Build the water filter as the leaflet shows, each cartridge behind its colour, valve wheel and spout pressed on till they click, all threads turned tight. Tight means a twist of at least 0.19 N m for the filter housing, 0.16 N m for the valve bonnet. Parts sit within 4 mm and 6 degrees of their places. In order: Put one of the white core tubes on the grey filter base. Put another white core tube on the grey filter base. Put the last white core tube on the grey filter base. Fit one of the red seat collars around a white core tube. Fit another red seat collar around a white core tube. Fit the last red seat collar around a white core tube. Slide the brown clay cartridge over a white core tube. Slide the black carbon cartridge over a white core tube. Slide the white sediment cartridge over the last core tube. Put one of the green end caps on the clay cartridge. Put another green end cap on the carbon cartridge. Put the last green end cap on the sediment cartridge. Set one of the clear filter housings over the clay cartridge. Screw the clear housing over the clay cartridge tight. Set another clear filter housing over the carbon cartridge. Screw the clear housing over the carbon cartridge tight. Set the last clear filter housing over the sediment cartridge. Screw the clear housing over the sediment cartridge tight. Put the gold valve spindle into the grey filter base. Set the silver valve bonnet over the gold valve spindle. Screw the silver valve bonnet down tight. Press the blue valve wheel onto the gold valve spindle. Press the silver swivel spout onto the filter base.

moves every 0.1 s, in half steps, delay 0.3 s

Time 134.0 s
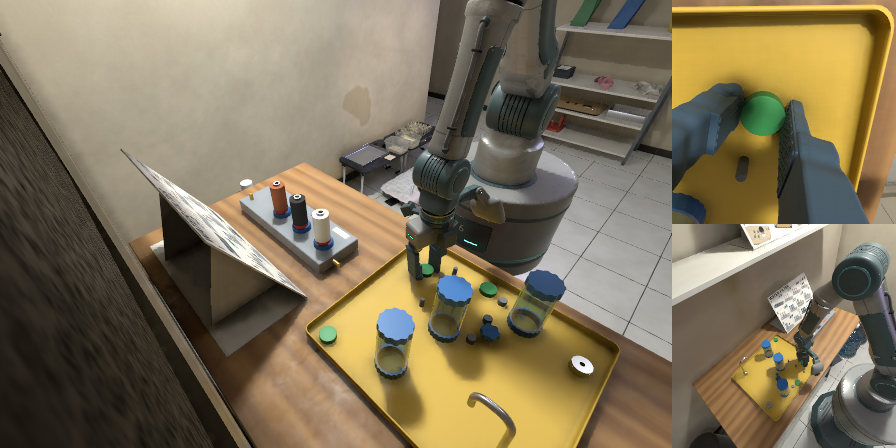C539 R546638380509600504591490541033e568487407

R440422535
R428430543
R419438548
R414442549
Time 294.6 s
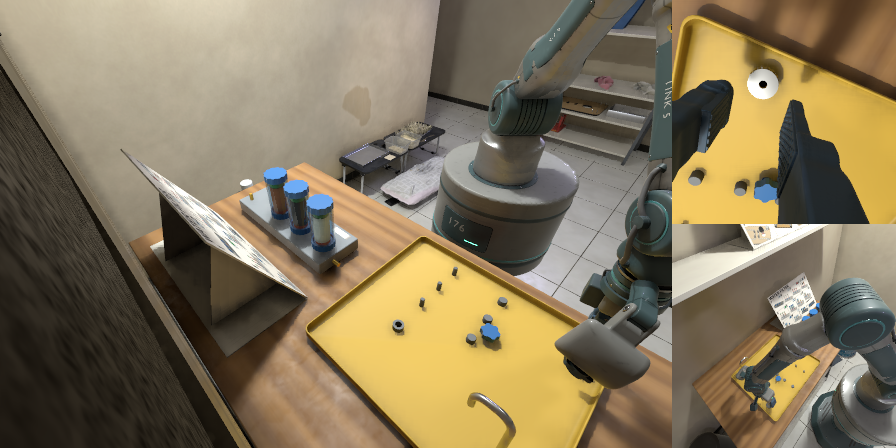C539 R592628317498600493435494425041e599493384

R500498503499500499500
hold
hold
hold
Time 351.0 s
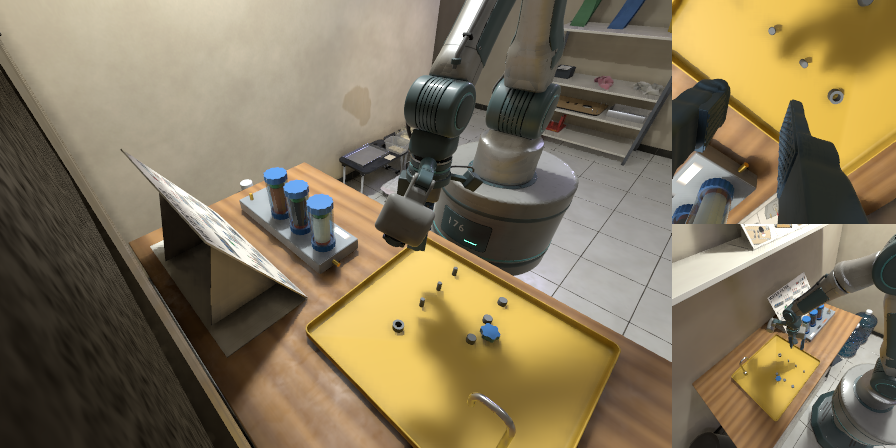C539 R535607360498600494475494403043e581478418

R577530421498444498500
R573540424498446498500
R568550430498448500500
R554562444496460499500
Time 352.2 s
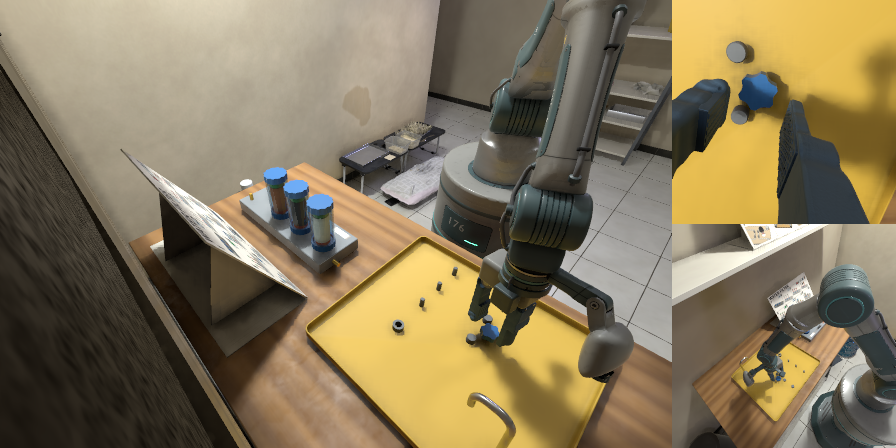C539 R564630330503600494549493413043e583491390

R498500504
R497500505
hold
hold
hold
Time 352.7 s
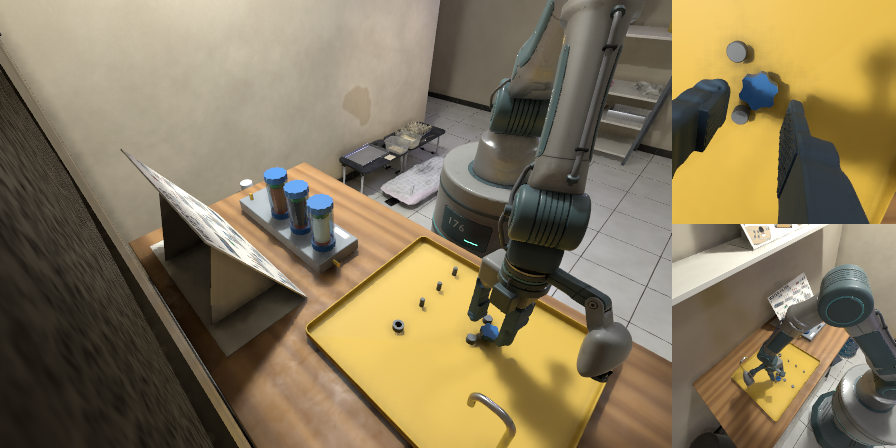C539 R563630331503600494548493413043e583491390

R501514507
R501530512
R499536511
R499530506
R500516504
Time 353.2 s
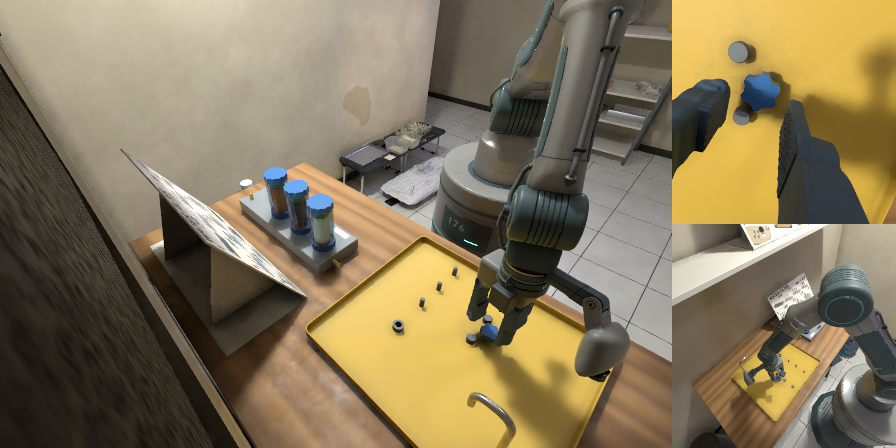C539 R563632331503600494548493413043e582492389

R500504504
hold
hold
R502498501500500500460
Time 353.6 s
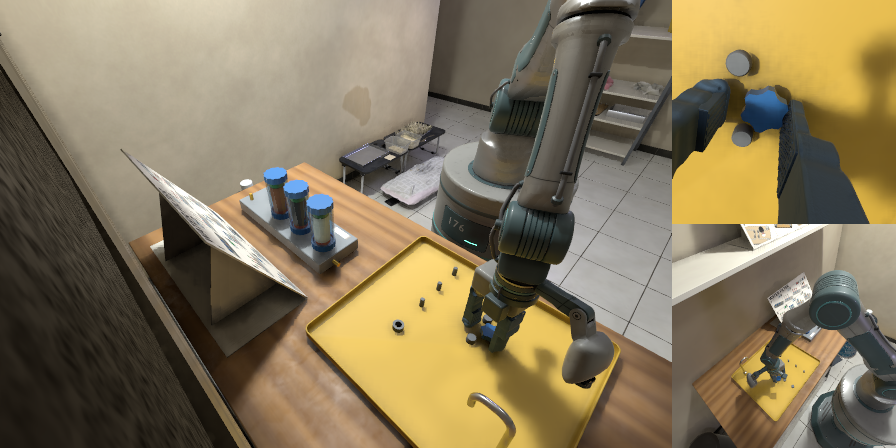C539 R563638332503600494548493413043e581494386

R502498501500500500460
R501496503500500500460
R499496502500500500470
R499494502
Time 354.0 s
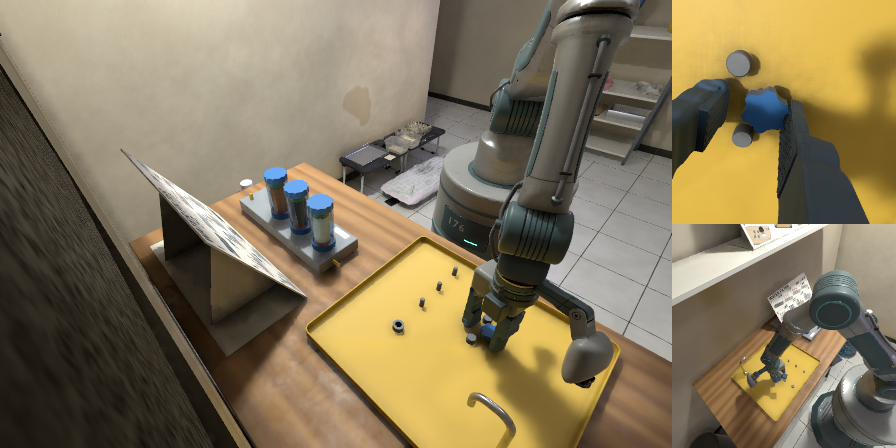C539 R563638332503600494548493413030e581494386

R498480504
R495462509
R484438521
R468424535
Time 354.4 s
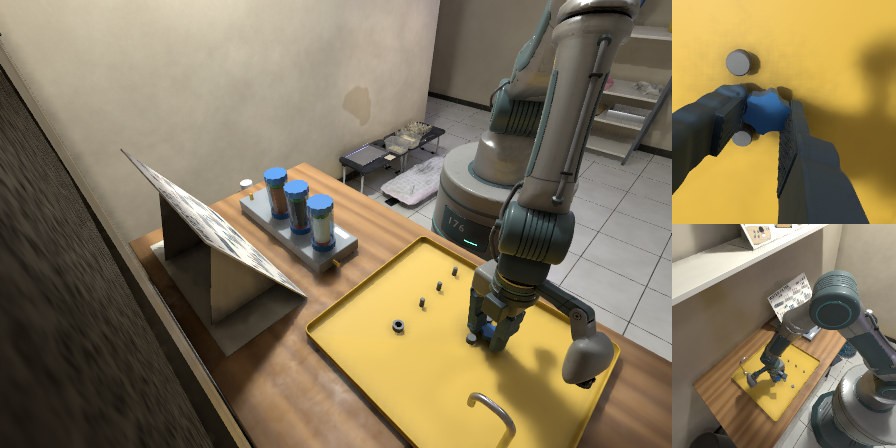C539 R563637332503600494548493413029e581494387

R449424552
R437436564
R431448570
R427456572
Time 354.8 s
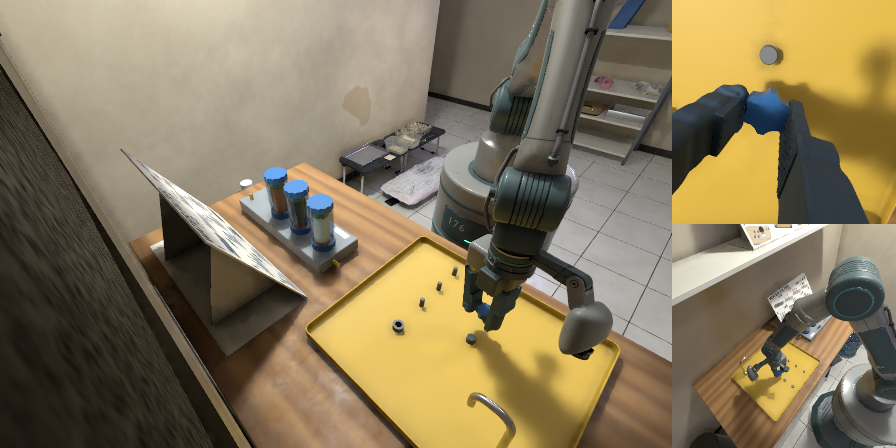C539 R557623339503600494548493413029e582486399

R426462576
R425466578
R425466578
R425466578
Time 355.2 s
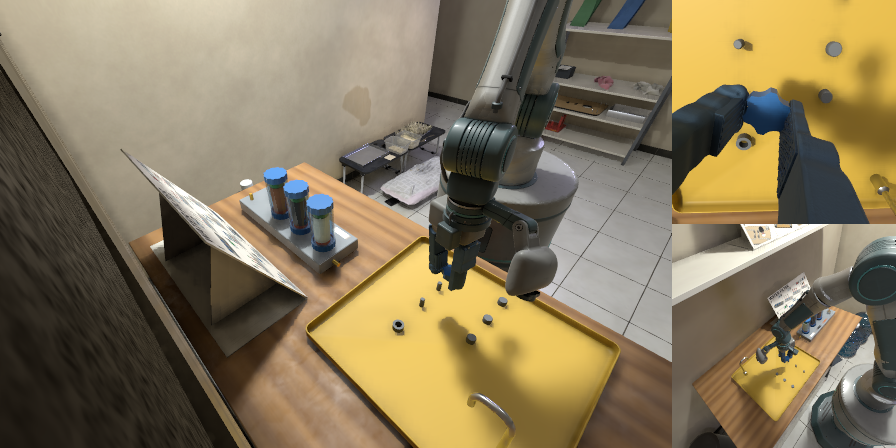C539 R542613353504600493548492413029e579481411

R423468577
R423468577
R423468577
R423468577
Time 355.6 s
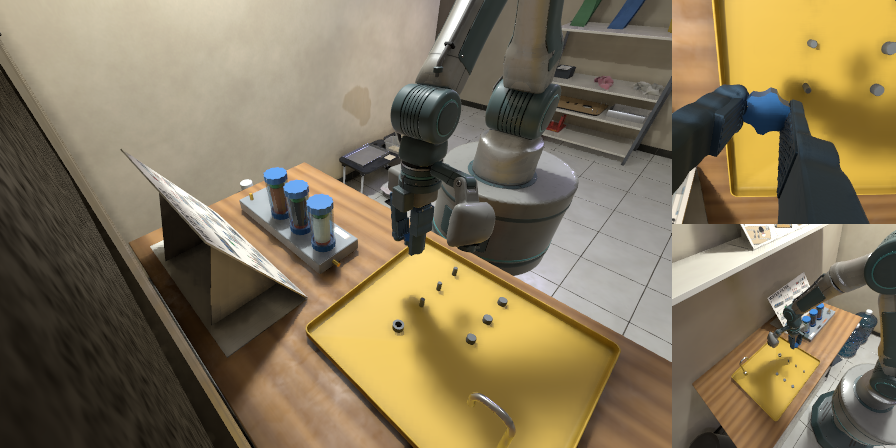C539 R526607369504600493548492413029e576478421

R423470577
R425472578
R423472577
R423472577
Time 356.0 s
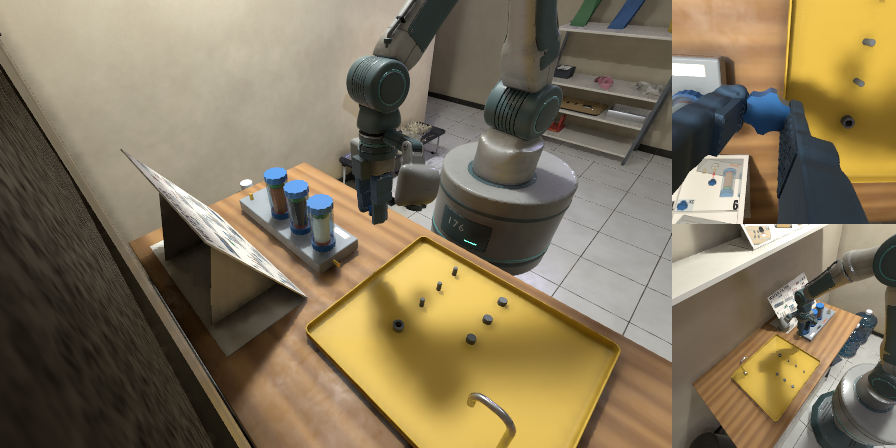C539 R510600384504600493548492413029e573478428

R423476577
R423480577
R421484576
R420486578
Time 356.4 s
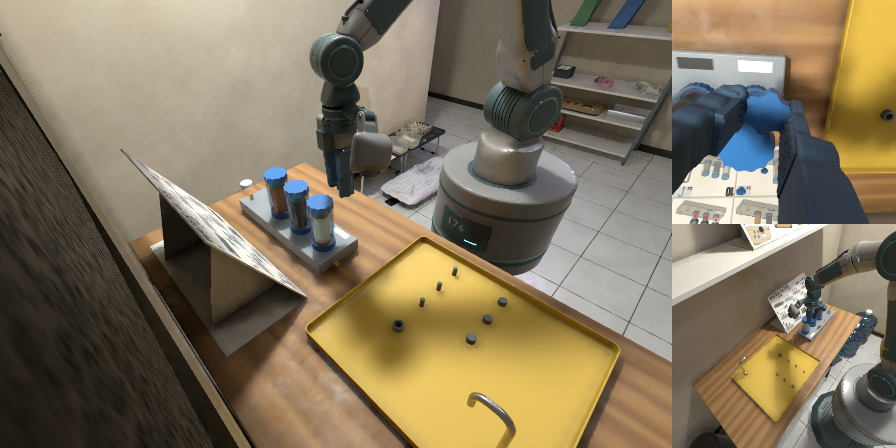C539 R494595400504600493548492413029e567479433

R422490579
R424492579
R423496577
R423500577502500501500
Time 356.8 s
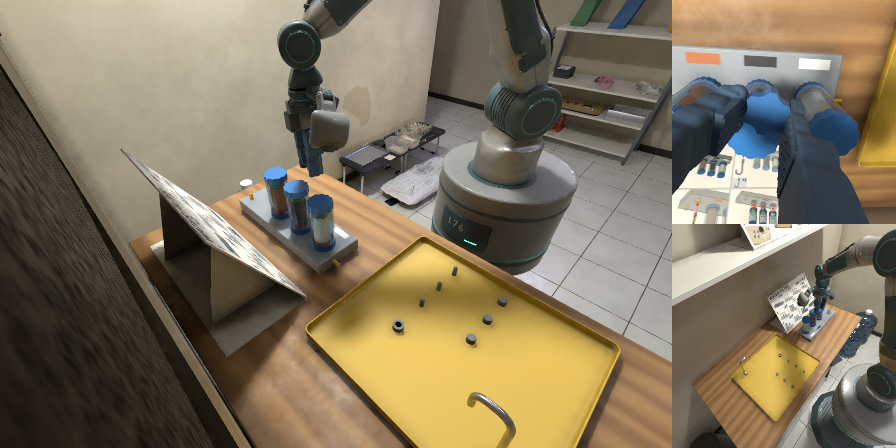C539 R477593416504600493548492413029e557483438

R424512575
R426524574
R436546565
R446564555
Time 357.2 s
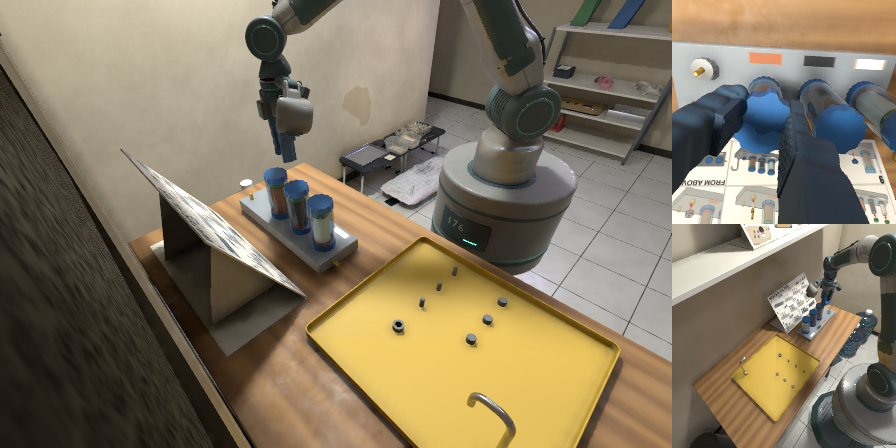C539 R461593433504600493549492413029e545490443

R462576537
R480574521
R494556508
R501536503
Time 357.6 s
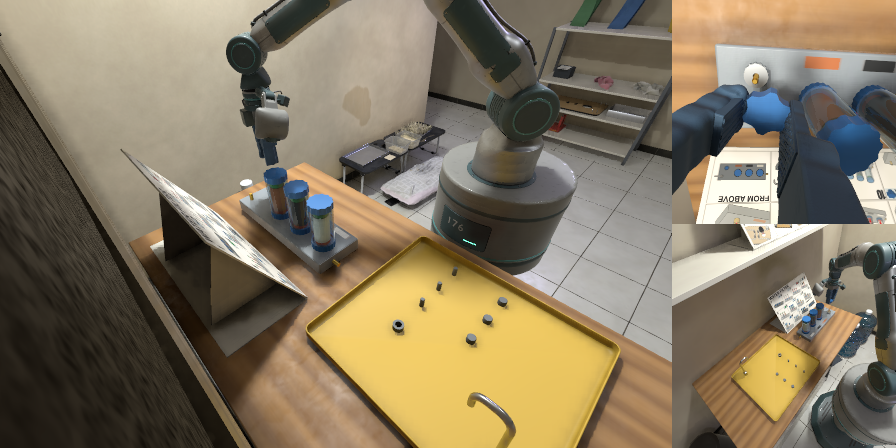C539 R449606445504600494548492413029e533500448

R503516499
hold
hold
hold
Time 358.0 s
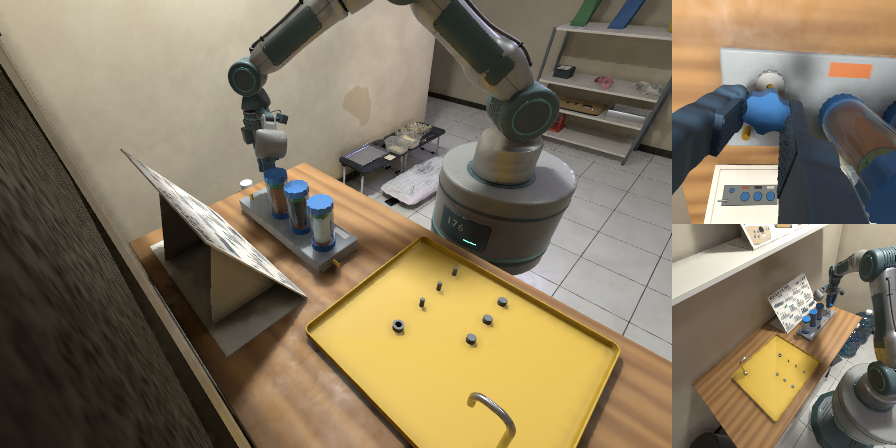C539 R448615446503600494549493413029e529504448

hold
hold
R505496498
hold
R504496497
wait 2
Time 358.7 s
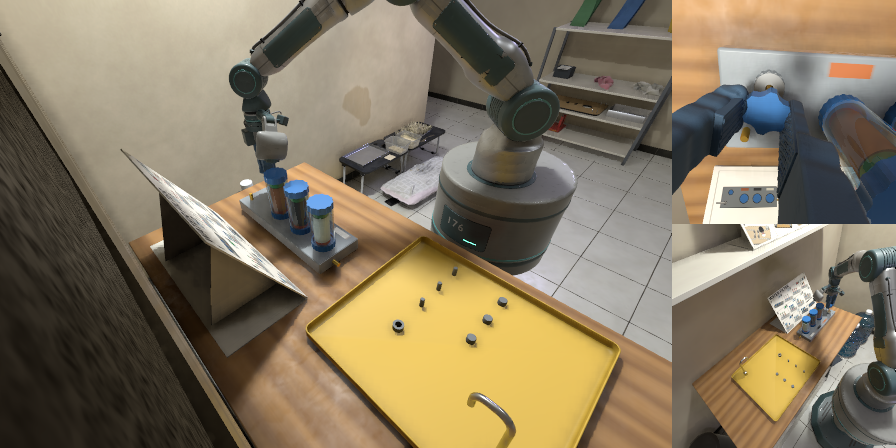C539 R448615445503600494548493413029e530504448

hold
R504500500
R504504500502500501500
R504508500
R503508499502500501500
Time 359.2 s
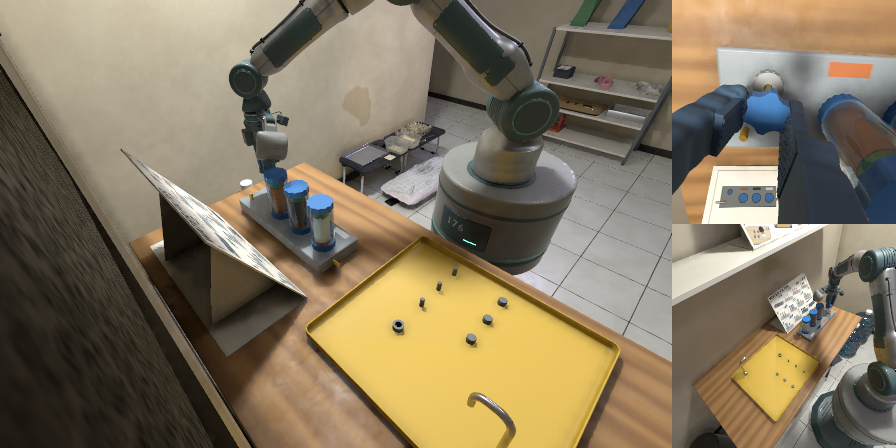C539 R448615445503600494548493413029e529504448

R503508499
R503506499
R503506499
R502508501
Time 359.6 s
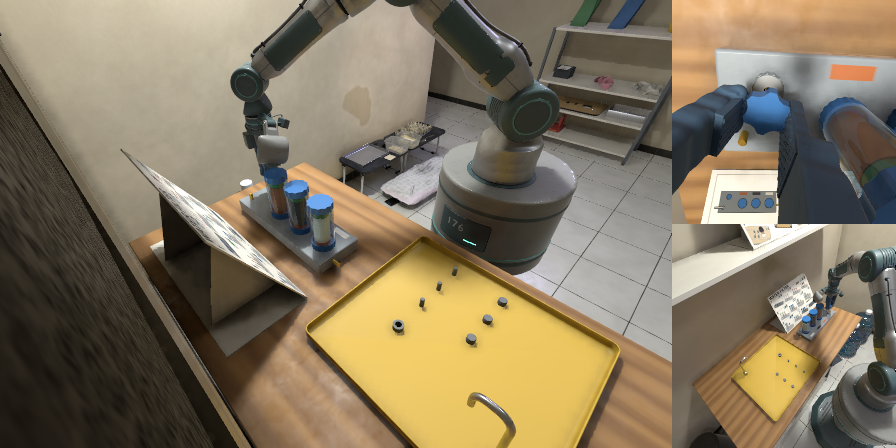C539 R448617445503600495548494413029e529504448

R502508501
R504506500
R504506500
R503506499
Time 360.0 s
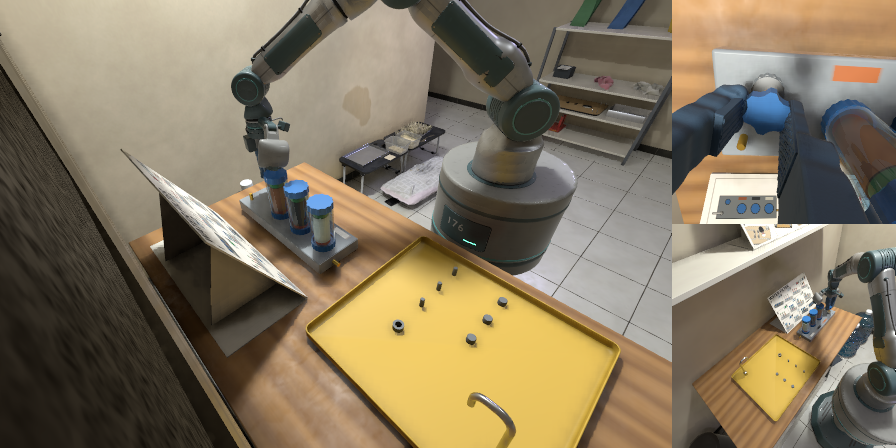C539 R448620445503600495548494413029e528505448

hold
hold
R503498499
hold
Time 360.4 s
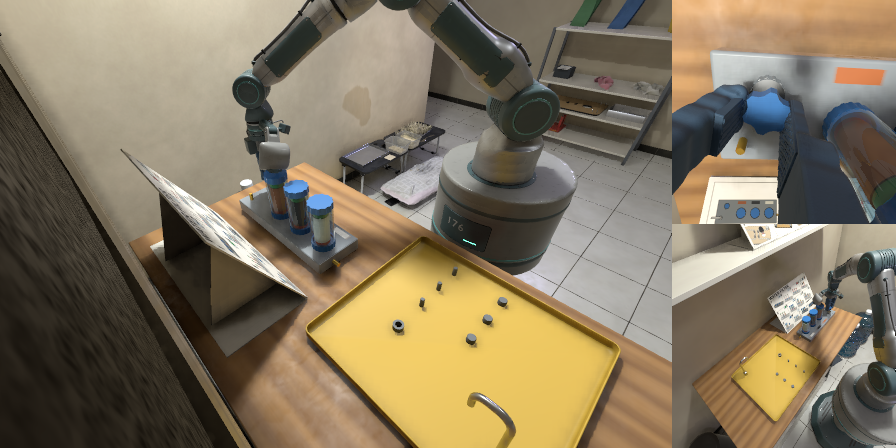C539 R448621445503600495548495413029e528506448

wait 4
R503500499
R503504499
R503508499
R503512499
R503518499
R504522500
R504526500
R504528500
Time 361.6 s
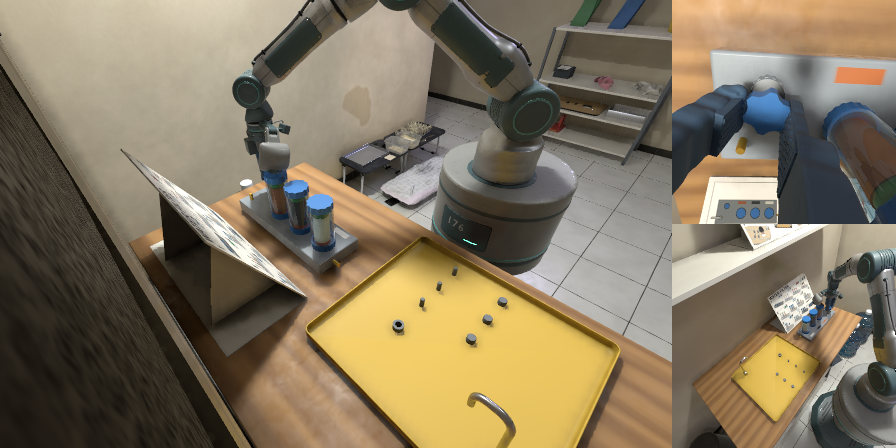C539 R448621445503600496548495413029e527506448

R505532498
R500498500500500500500
R505498498498500499500
hold
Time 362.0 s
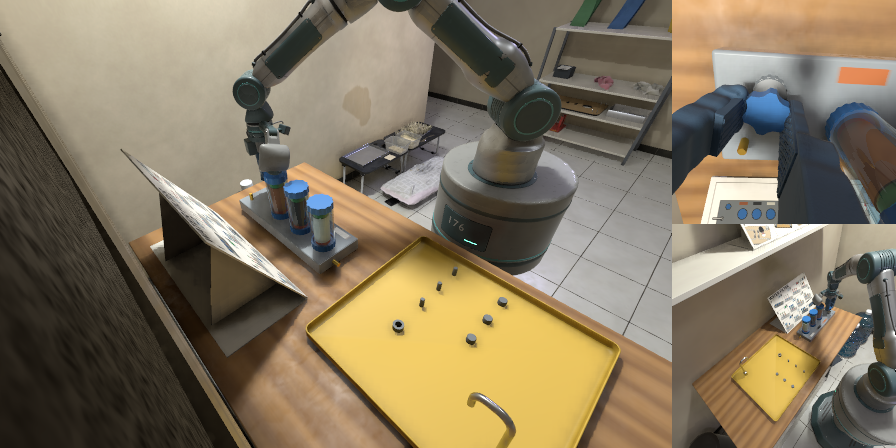C539 R447621446502600497548496413029e527507447

hold
hold
hold
R507498499
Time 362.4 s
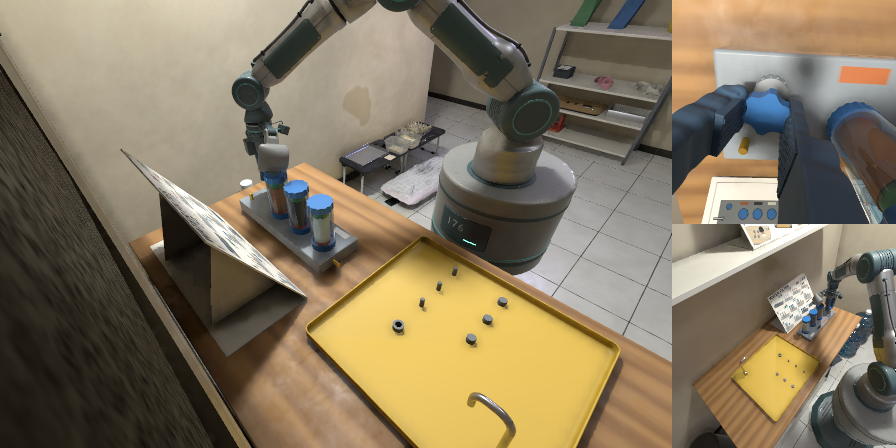C539 R447621446502600496548496413029e528506448

R508494498496500498500
R508490498
R508488498499500497500
R506490497
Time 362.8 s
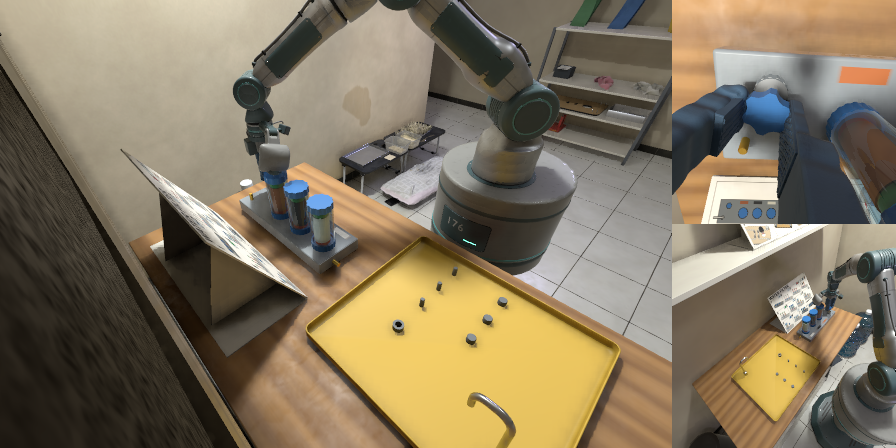C539 R447621446501600496549496413029e528506448

hold
hold
R503496499500500500500
hold
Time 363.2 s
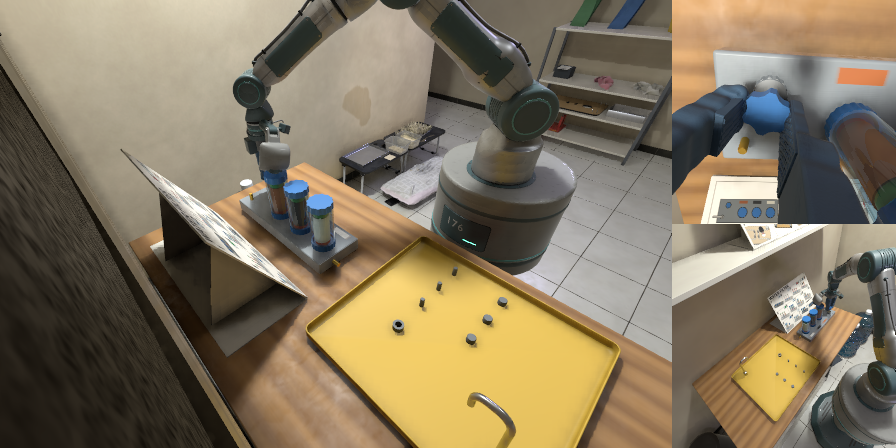C539 R448621446502600496549496413029e528505448

hold
hold
R503498499500500500500
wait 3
R503496499500500500514
hold
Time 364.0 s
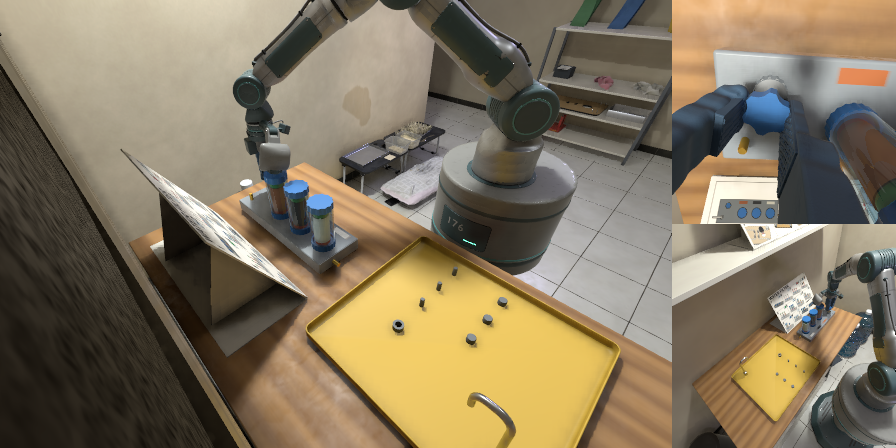C539 R448621446502600497549496413029e528505448

hold
hold
hold
hold
R505492498498500499500
